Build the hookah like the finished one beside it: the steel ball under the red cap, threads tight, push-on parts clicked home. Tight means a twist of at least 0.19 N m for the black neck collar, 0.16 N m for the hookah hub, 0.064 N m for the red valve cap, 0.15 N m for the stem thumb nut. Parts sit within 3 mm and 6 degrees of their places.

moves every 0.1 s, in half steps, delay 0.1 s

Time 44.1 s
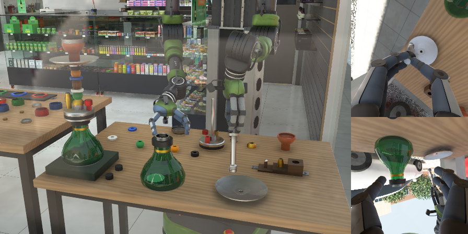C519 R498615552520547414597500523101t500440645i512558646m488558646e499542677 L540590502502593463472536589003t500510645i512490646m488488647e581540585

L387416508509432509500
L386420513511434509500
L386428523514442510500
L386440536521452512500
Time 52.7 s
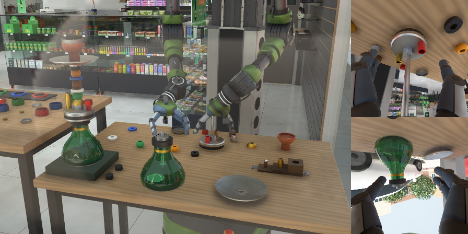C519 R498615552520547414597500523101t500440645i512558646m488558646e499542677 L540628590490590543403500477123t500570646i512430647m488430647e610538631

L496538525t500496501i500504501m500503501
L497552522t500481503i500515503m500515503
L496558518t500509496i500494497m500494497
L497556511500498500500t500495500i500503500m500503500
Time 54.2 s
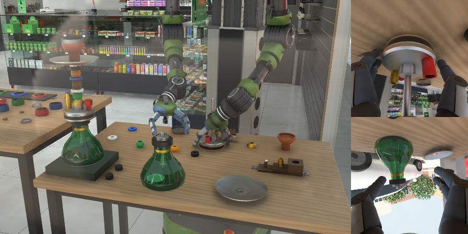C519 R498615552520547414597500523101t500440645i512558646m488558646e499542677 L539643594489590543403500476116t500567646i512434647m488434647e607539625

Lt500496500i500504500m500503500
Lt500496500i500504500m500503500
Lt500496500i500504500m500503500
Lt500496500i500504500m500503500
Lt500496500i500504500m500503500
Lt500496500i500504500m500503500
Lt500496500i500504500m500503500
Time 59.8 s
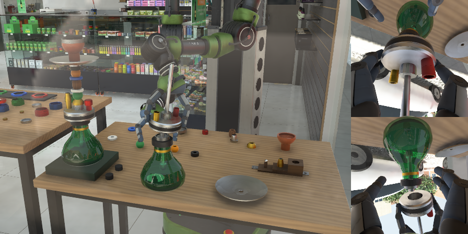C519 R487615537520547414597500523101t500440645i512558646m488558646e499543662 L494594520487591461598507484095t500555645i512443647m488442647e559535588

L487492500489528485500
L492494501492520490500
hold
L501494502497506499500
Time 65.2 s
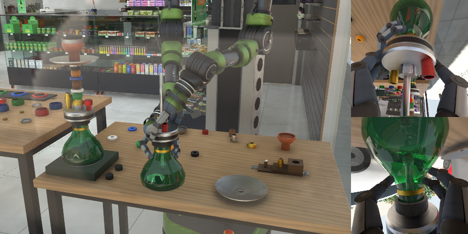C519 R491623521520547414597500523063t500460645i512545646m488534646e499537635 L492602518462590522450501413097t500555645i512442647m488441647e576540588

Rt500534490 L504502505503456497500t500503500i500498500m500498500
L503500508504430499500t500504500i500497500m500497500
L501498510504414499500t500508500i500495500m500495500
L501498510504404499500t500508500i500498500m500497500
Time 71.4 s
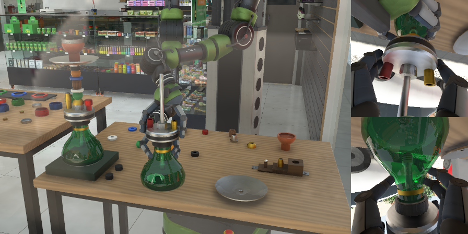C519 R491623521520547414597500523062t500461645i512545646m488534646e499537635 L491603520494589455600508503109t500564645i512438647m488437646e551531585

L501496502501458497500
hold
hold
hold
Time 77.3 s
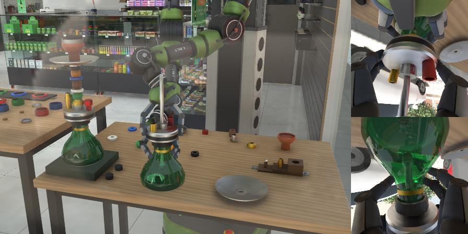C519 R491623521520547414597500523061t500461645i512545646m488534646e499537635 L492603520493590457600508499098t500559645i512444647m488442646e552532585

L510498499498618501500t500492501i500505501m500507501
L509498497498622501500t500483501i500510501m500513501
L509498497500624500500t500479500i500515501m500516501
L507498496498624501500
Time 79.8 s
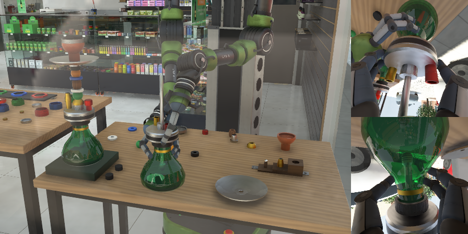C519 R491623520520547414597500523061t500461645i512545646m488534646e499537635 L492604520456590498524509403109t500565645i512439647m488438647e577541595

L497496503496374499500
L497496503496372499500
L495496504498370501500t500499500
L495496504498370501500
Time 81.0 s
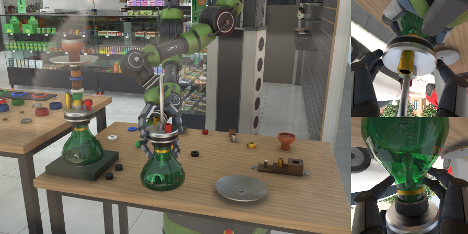C519 R491623521520547414597500523061t500461645i512545646m488534646e499537635 L491603520512589457591508541109t500564646i512438647m488438647e539522577

hold
Lt500497500i500502500m500503500
Lt500495500i500504500m500505500
L501498502500502500500m500505500
L503498501500508500500t500495500i500504500m500505500
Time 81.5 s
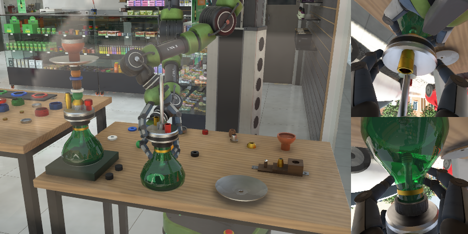C519 R491623521520547414597500523061t500460645i512544646m488533646e499537635 L491603520512589457591508541101t500560646i512441647m488442647e539522577

L503500503500532500500t500498500i500504500m500505500
L505500503500562500500t500501500i500504500m500501500
L507500502500592500500i500504500
L511498501500614500500i500504499
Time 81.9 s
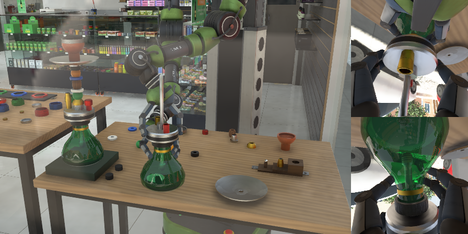C519 R491623521520547414597500523061t500460645i512544646m488533646e499537635 L491603520499590456599508513099t500561645i512445647m488443646e548529583

L513498500498624501500t500499500i500499500m500501500
L512498498498628501500t500492501i500504501m500507501
L512498498497630499500t500484501i500511501m500512501
L509498497497630499500t500480501i500516501m500516501
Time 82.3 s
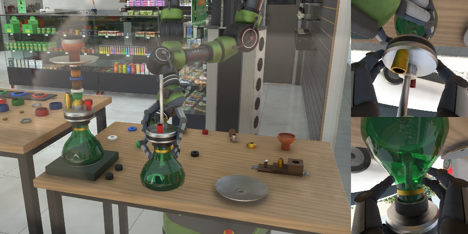C519 R491623521520547414597500523061t500460645i512544646m488533646e499537635 L492604520467590472576508436096t500558646i512444647m488444647e567539592

L509498495498628501500m500516501
L507498496498626501500t500481500i500517500m500517500
L506498494499618503500
L504498494499612503500
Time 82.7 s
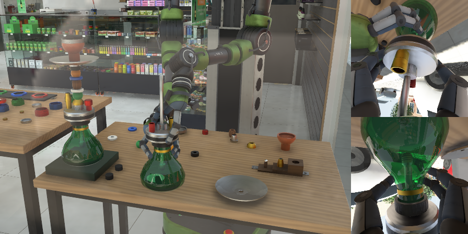C519 R491623521520547414597500523061t500460645i512544646m488533646e499537635 L492604520457590498522509403095t500558645i512445647m488445647e577541594

L504498492499606503500t500480501
L504496492499604503500
L501496491497590503500
L502496493497558505500
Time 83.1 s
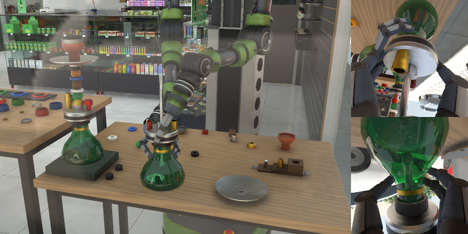C519 R491623521520547414597500523061t500460645i512544646m488533646e499537635 L492604519463590523463509408095t500558645i512446647m488445646e575540588

hold
L503496497501508502500
hold
hold
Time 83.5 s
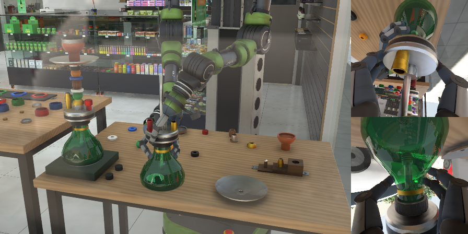C519 R491623520520547414597500523061t500460645i512544646m488533646e499537635 L492604519465590527452508413095t500557645i512445647m488445646e574539586

Lt500484501i500513501m500513501
L504496499500492500500t500494501i500505501m500505501
L506496500500466500500t500501500i500499500m500499500
L508496504500438500500t500502500i500498500m500498500
L506498506500414500500t500503500i500497500m500497500
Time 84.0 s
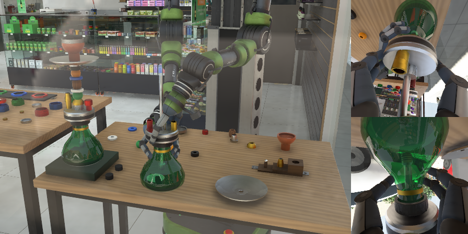C519 R491623520520547414597500523061t500460645i512544646m488533646e499537635 L492604519463590524461508408098t500559645i512444647m488443646e575540589

L501498508498402501500t500504500i500496500m500497500
L498498507498394501500t500505500i500494500m500495500
L498498507498386501500t500504500
L497498505496380501500t500501500
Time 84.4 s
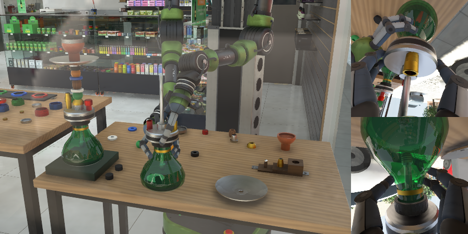C519 R491623521520547414597500523061t500460645i512544646m488533646e499537635 L492604520456590497524509403109t500565645i512438647m488438647e577541595

L497496503496374501500
L495496504496372499500
L495496504497370499500
L493496504499370498500
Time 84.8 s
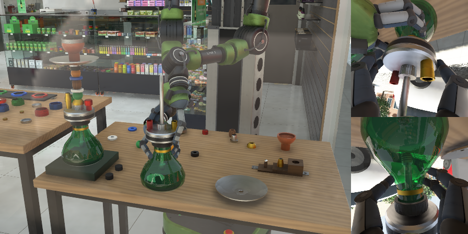C519 R491623521520547414597500523061t500460645i512544646m488533646e499537635 L492604520467590470578508438110t500564645i512437647m488437647e567539592

L492496503500370500500
L492496503500374500500
L494496502500380500500
L498496501501402497500
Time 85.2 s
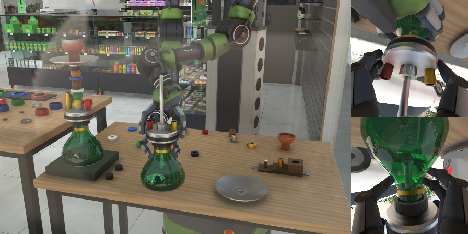C519 R491623521520547414597500523061t500460645i512544646m488533646e499537635 L491604520496589455599509507110t500564645i512437647m488437647e547529582

L501496502501440497500
L503496501
hold
L503496501501498502500
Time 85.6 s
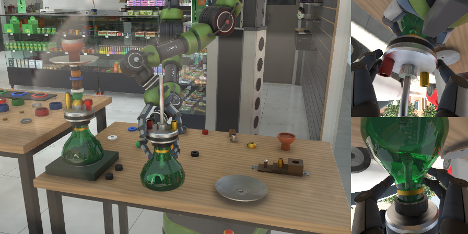C519 R491623520520547414597500523061t500460645i512544646m488533646e499537635 L491604520512589457591507541110t500564645i512437647m488437647e539522577

hold
hold
Lt500495500i500503500m500504500
L503500501500502500500t500494500i500505500m500505500
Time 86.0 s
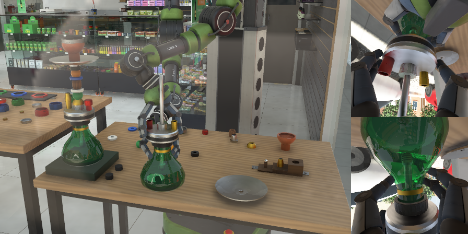C519 R491623521520547414597500523061t500460645i512544646m488533646e499537635 L491603520512589457591508541108t500563645i512438647m488438647e539522577

Lt500494500m500505500
L503498501500508500500t500494500i500505500m500505500
L503498501500530500500t500499500i500505500m500505500
L505498503500558500500i500505500m500501500
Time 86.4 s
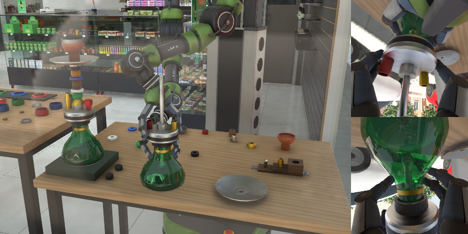C519 R491623520520547414597500523061t500460645i512544646m488533646e499537635 L491604520508590456594508532098t500559645i512444647m488443646e541523578

L507500502500586500500i500501500
L509500501500604500500t500489502i500504501m500506501
L511498501498614501500t500480501i500510501m500513501
L510498499498618501500t500474500i500516501m500518501
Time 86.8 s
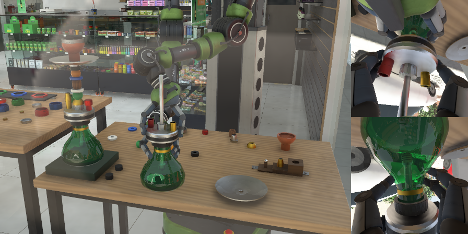C519 R491623521520547414597500523061t500460645i512544646m488533646e499537635 L492604520485590459598508482096t500557645i512445647m488444647e557534587

L508498497498620501500t500476500i500517501m500518501
L508498497497620499500m500519501
L506498498498618501500i500518501
L505498496498610501500
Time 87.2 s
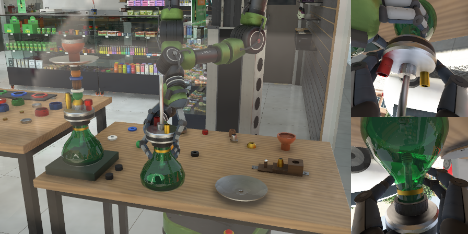C519 R491623521520547414597500523061t500460645i512544646m488533646e499537635 L492604519462590478563508423094t500556645i512445647m488444647e572540594

L505498496498592501500
L504498499498572501500
L504498499499558503500
L504498499499552503500
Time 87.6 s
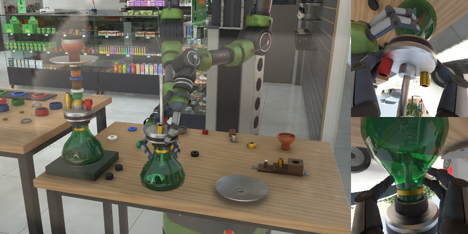C519 R491623520520547414597500523061t500460645i512544646m488533646e499537635 L492604519456590498520508402094t500556645i512445647m488444647e577541594

L502498499500550500500
L502498499500550500500
L502498499500550500500
L502498499501550502500
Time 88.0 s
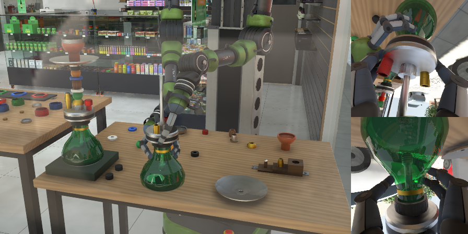C519 R491623520520547414597500523061t500460645i512544646m488533646e499537635 L492604519458590513487508401094t500556645i512445647m488444647e577541592

L502498499500550500500
L502498499500550500500
L502498499500546500500
L502496499501540502500
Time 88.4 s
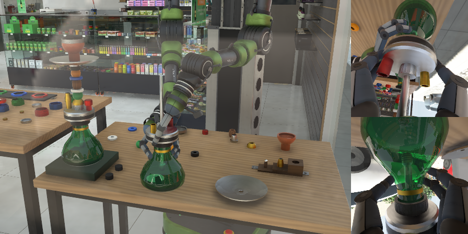C519 R491623520520547414597500523061t500460645i512544646m488533646e499537635 L492604519463590522463508408094t500556645i512445647m488444647e575540588

L503496501501526502500
L503496501501514502500
hold
hold
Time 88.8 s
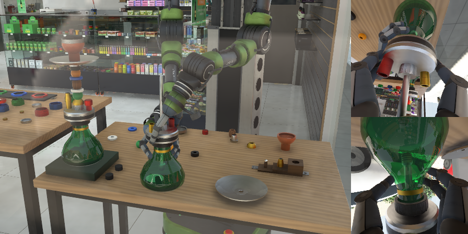C519 R491623520520547414597500522061t500460645i512544646m488533646e499537635 L492604519465590527452507412094t500556645i512445647m488444647e574539586

hold
Lt500483501i500513501m500514501
L503498503500496500500t500494500i500504500m500505500
L505498503500474500500t500501500i500499500m500499500
L506498506502448499500t500502500i500498500m500498500
L507498508502422499500t500502500i500496500m500496500
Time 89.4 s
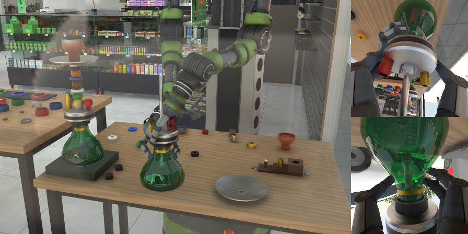C519 R491623520520547414597500523061t500460645i512544646m488533646e499537635 L492604518462590522463508407099t500559645i512444647m488442647e575540588

L504500511500406500500t500503500i500495500m500496500
L501498508498404501500t500505501i500495500m500496500
L497496505496414501500
L498496501497442503500
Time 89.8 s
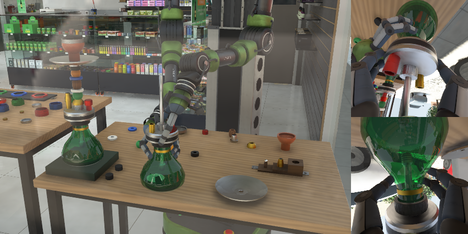C519 R491623520520547414597500523061t500460645i512544646m488533646e499537635 L493604520457590503509508401108t500564645i512439647m488439647e578541595

Lt500499500
Lt500499500
L500498500500496500500
hold
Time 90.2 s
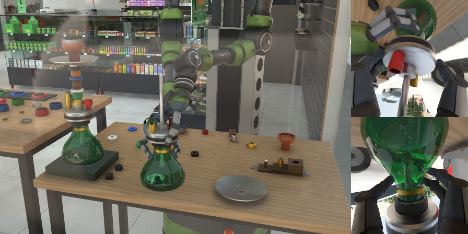C519 R491623520520547414597500523061t500460645i512544646m488533646e499537635 L492604519456589494528507404109t500564646i512438647m488438647e577541595

L501498502
hold
L501500502500502500500t500496500i500504500m500505500
hold
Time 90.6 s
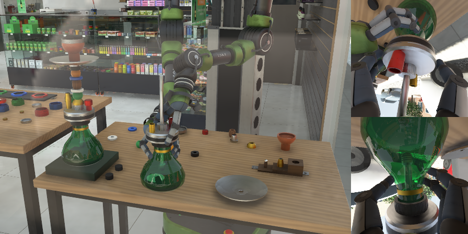C519 R491623520520547414597500523061t500460645i512544646m488533646e499537635 L492604519456590494528507404108t500563646i512439647m488439647e577541595

L501498502500502500500t500496500m500505500
L501498502500502500500t500496500i500504500m500505500
L501498502500508500500t500496500i500504500m500499500
L502498499500518500500t500496500m500499500
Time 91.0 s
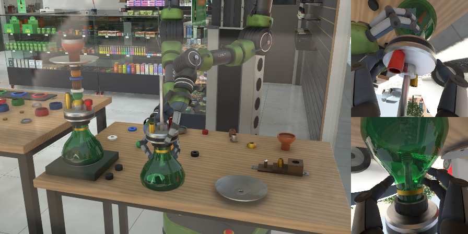C519 R491623521520547414597500523061t500460645i512544646m488533646e499537635 L492604519456590495526507404099t500559646i512443647m488442646e577541595

L502498499500528500500i500502500m500504500
L501498497500538500500t500488501i500508501m500511501
L499498498500544500500t500480501i500514501m500518501
L499498498500548500500t500478501i500516501m500519501
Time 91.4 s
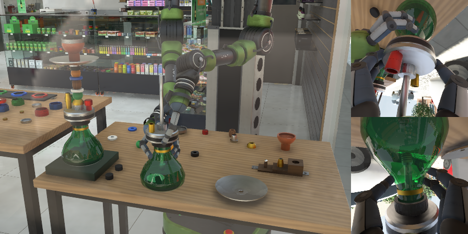C519 R491623521520547414597500523061t500460645i512544646m488533646e499537635 L492604519456590504508508401097t500557645i512444647m488442646e578541594

L499498498500550500500t500477500i500517500m500520500
L499498498500550500500
L499498498500550500500
L503498497500550500500
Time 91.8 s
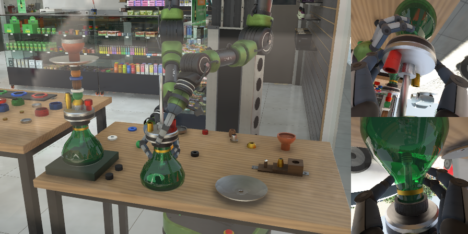C519 R491623521519547414598500522060t500462644i512544646m488533646e499537635 L491604519459590517477508403095t500555645i512444647m488443646e576540591

L505498496500550500500
L507498496500548500500
Rt500528494i500472496m500470490 L506498494500540500500t500481501i500520501m500520501
hold
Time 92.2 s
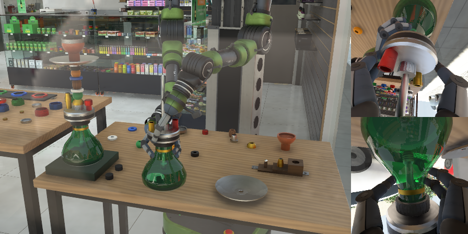C519 R492623520519547414598500521058t500465644i512546646m488535647e499536634 L492604519464590525456508410094t500554645i512442646m488442646e575539587

Rt500525495i500470495m500469489
hold
L503498495
hold
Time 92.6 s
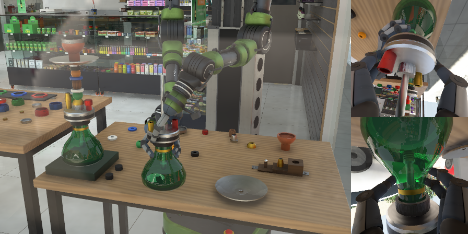C519 R492623521518547413598500521058t500465644i512545646m488535647e499536634 L492604520464590526454508411094t500554646i512442647m488442647e574539586

Rt500520497i500478497m500476493 Lt500487501i500516501m500516501
Rt500507500i500492500m500492499 Lt500496501i500505501m500505501
Rt500499500i500501500m500501500 L504498494500504500500t500501500i500499500m500499500
Rt500498500i500502500m500503500 L506492494t500502500i500498500m500498500
R499502504t500497500i500503500m500503500 L509482495500500500500t500503500i500498500m500498500
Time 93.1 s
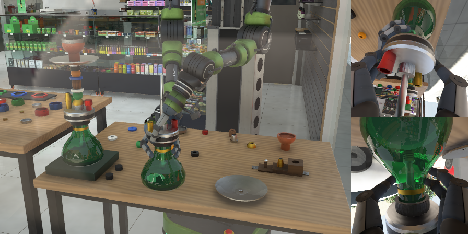C519 R491623521519547414598500521062t500463644i512547646m488536647e499537634 L492604519464590526454507412098t500555646i512440646m488439646e574539586

R498498513t500497500i500504500m500504500 L519462494500494500500t500505500i500497500m500498500
R496488525t500486500i500512500m500516499 L529446492499488498500t500512500i500492500m500493500
R491476543t500476500i500520499m500522499 L544434492500484500500
R488464559t500481500i500513500m500517499 L550434492500482500500i500498500m500498500
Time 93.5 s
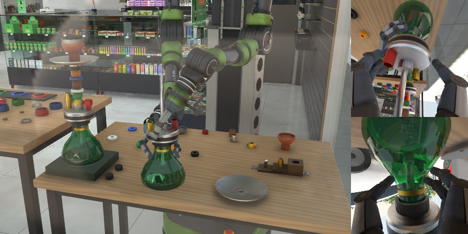C519 R491622524520547414597500523087t500450645i512559646m488549647e498539641 L496596517463590524458507409116t500565646i512432646m488432646e577540588

R487460568t500491500i500503500m500509500 L546444491500486500500
R486462566i500495500 L535460492501490497500
R488468552i500493500 L520478496502494499500i500501500
R491478537
